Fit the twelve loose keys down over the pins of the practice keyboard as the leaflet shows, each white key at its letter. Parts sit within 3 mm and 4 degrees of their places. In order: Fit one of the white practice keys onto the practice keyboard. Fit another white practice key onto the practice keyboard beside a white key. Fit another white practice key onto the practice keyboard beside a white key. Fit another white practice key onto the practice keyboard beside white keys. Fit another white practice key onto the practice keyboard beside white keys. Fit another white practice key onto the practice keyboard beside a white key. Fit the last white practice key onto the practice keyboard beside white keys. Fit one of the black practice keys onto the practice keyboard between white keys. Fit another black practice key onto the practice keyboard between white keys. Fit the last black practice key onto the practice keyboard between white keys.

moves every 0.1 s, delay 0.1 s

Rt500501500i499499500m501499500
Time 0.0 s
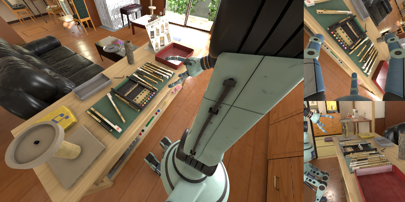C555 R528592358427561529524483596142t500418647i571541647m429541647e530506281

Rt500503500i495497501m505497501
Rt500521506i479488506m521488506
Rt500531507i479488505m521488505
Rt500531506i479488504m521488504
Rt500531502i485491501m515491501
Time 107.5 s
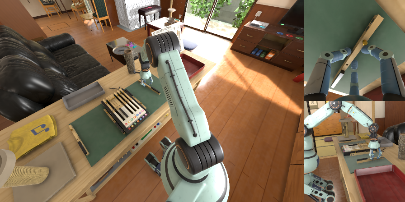C555 R485661406499600499563501578031t500482647i523514646m477513647e508548338

Rt500508500i495497500m505497500
hold
hold
Rt500506499i495497500m504497499
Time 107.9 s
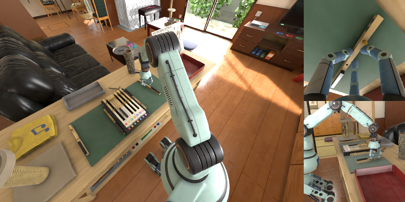C555 R485661406499600499563501578025t500487648i521513647m480512648e508548338

Rt500508497i494495499m506495498
Rt500510496i492493498m507493497
Rt500512494i492491497m507492496
Rt500513493i493490496m507491495
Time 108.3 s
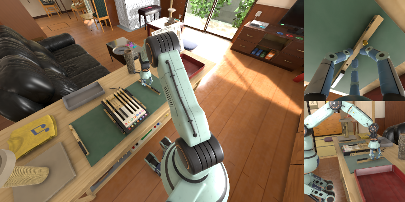C555 R485661406499600499563501578020t500488648i517512648m482512647e508548338

Rt500515491i495489495m506490495
hold
hold
hold
hold
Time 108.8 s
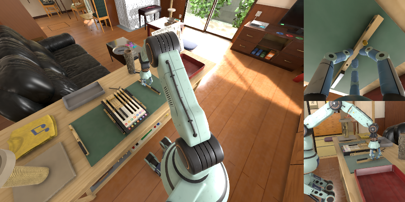C555 R485661406499600499563501578019t500488647i517512647m483511646e508548338

R500485500
R499468499
R496455495500501500500
R491450490
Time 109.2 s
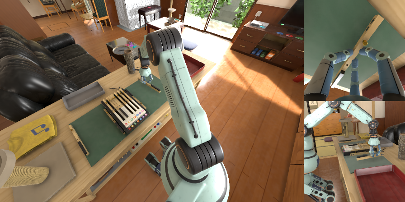C555 R485652405499600500563501577019t500488647i517512647m483511646e509545336

R478463476501501500500
R465482463501502500500
R458494457500502500500
R457499457500502501500
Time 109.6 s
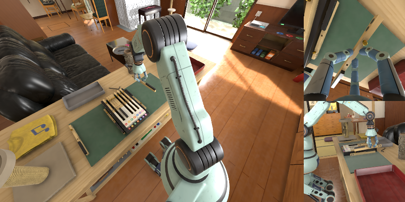C555 R474639393499600501565500576019t500488647i517512647m483511646e507534325

R458501457500502501500
R457501455500502501500
R458500456500502501500
R457501455500502501500
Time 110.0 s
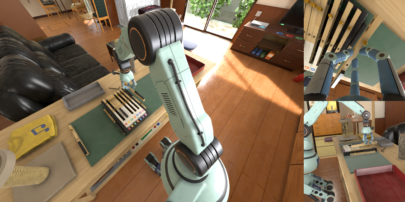C555 R457639376498600502567500574019t500488647i517511647m483511646e501529315

R457500455500502501500
R458501456
R460502459500501501500
R465505465
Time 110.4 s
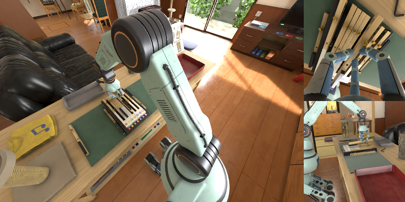C555 R437639354497600503569499572019t500488647i517511647m483511646e495527306

R476511476
R487515487
R496510495
hold
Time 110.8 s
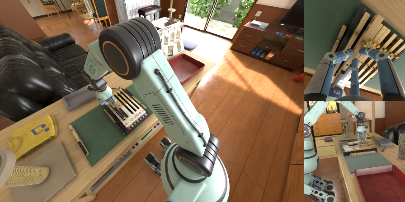C555 R428644344497600503569499572019t500488647i517511647m483511646e489530303

hold
R500500500500501500500
hold
hold
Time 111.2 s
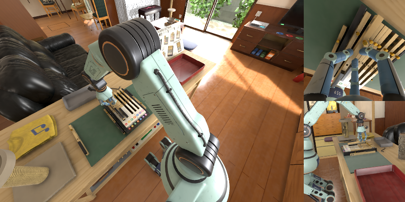C555 R428645344497600503570500571019t500488647i517511647m483511646e489530304

hold
R499501501499500501500
R499502502
R499503501
R500504500
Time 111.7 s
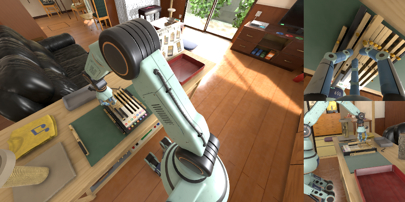C555 R427645344496600503570501571019t500488647i517511647m483511646e488530304

R500505500
R500505500
R500505500
R500505500
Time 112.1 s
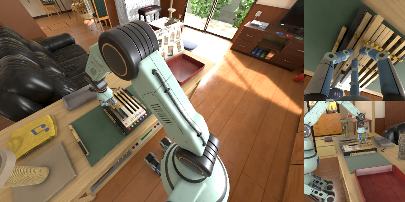C555 R427647344496600502570501571019t500488647i517511647m483511646e488531305

R500505500500499501500
R501505500501499502500
R501504500
hold
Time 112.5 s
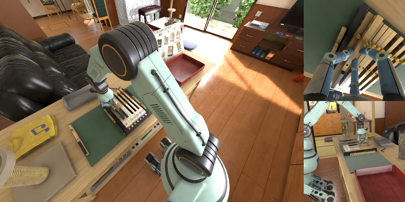C555 R427650344495600503569501572019t500488647i517511647m483511646e487532305

hold
Rt500499500i502501500m498501500
Rt500490500i509505500m491505500
Rt500487499i510506499m490506499
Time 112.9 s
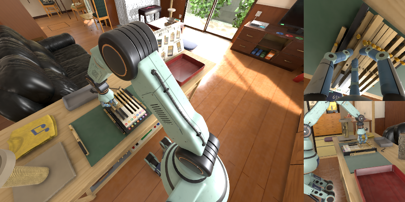C555 R428650344494600503569502572019t500488647i517511647m483511646e487532305

Rt500489497i510505499m490505499
Rt500498499i503501500m497501500
Rt500504501i498498501m502498501
Rt500506501i496497501m504497501
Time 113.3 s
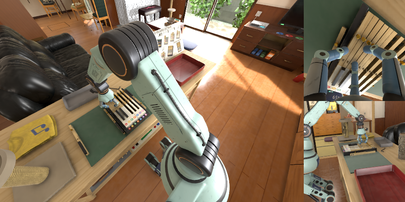C555 R428650344494600503569502572042t500476645i527517646m473517645e487532305

Rt500505501m503497501
Ri498498500
hold
Ri500499500
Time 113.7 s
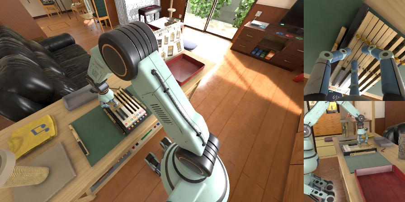C555 R428650344494600503569502572033t500482647i523514647m476514646e487532305

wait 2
R493489493
R484480484
R472485470500500499500
R462494460
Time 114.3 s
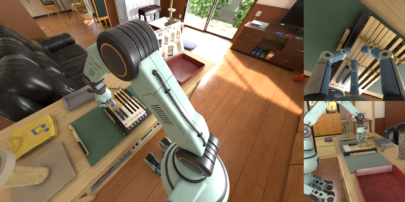C555 R424646341494600503569502572031t500483647i523513647m477514647e487530303

R458499456499500499500
R457500456498499498500
R457500456
R456500455499499499500
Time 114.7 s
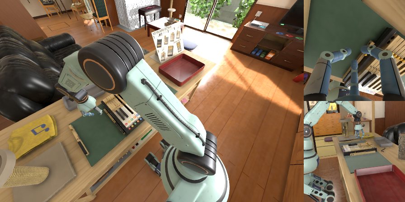C555 R407644322497600502569500572031t500483647i523513647m477513647e478535296

R457500455499499499500
R458502456498500499500
R463512462
R471522470499500500500
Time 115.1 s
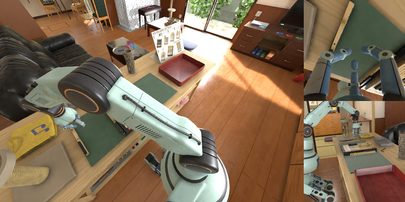C555 R388644302500600501568499573031t500483647i523513647m477513647e466545288

R484525483
R494523494
R499514500
hold
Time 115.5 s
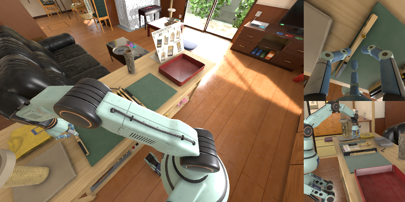C555 R380654294500600500568499573031t500483647i523513647m477513647e459555284

hold
hold
R500506501500499500500
R500513502
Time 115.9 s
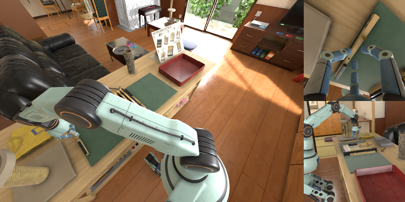C555 R380655294500600500568500573031t500483647i523513647m477513647e459555284

R500514502
R500511501
R500507500
hold
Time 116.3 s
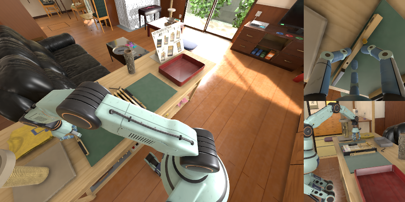C555 R380661294500600500568500574031t500483647i523513647m477513647e458558284

hold
hold
Rt500507500i495497500m505497500
hold
hold
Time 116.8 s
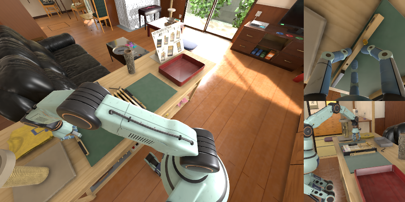C555 R380661294500600500568500574030t500484647i522513647m477513647e457559284

Rt500506498i496497499m504497499
Rt500509497i495495499m505496499
Rt500512496i494494498m507494498
Rt500514494i493493497m507493497
Rt500515493i493491496m506492497
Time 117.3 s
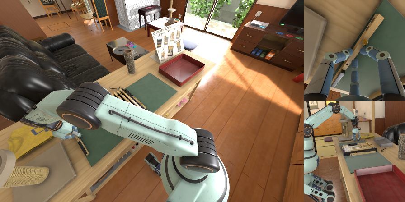C555 R380661294500600500568500574021t500488648i519512648m482512647e457559284

Rt500516491i494490495m505490496
hold
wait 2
R500485500
R501468501
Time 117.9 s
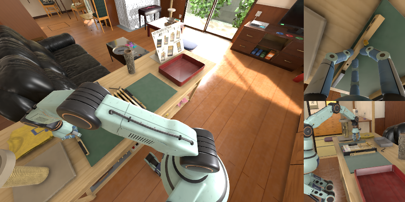C555 R380661294500600500568500574020t500489647i518512647m483512647e457559284

R505454504
R511450510
R524464524501500501500
R537482537
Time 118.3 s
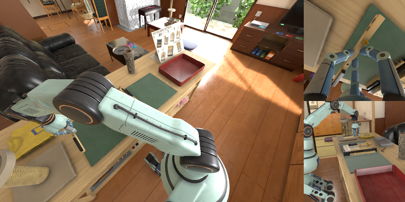C555 R382643297499600500568500574020t500489647i518512647m483512647e463548285

R543494543500501500500
R543499544
R543500544
R544500544501501500500
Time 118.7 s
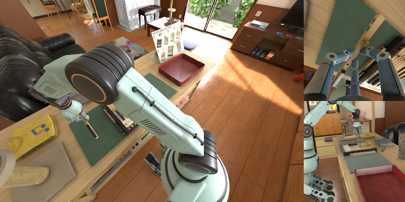C555 R400639315498600501568501573020t500489647i518512647m483512647e476536292

R544501544
R544501545
R543500544502500500500
R543500543
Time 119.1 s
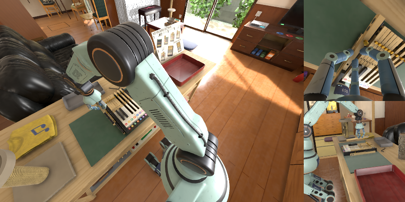C555 R417639332497600501569501572020t500489647i518512647m483512647e486530300

R544500544
R544501544501501499500
R540502541
R535505536
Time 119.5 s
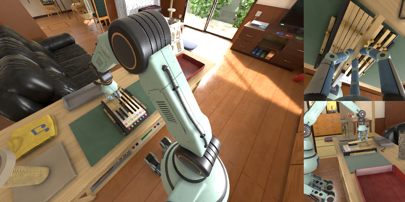C555 R438639354497600503570500572020t500489647i518512647m483512647e495527306

R525511525
R513515513
R505510505501500500500
hold
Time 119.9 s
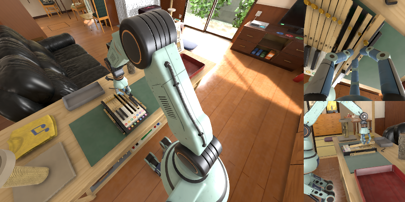C555 R449644366497600503570500572020t500489647i518512647m483512647e497529311

R500500500
hold
hold
hold
R500500500
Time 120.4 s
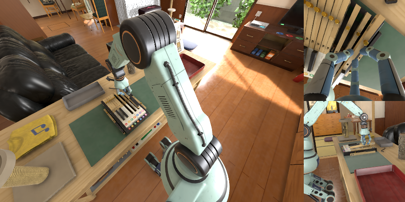C555 R449644366497600504570500572020t500489647i518512647m483512647e497529312

R500501499
R499503499499500500500
R499503500
R500504501
R500505500
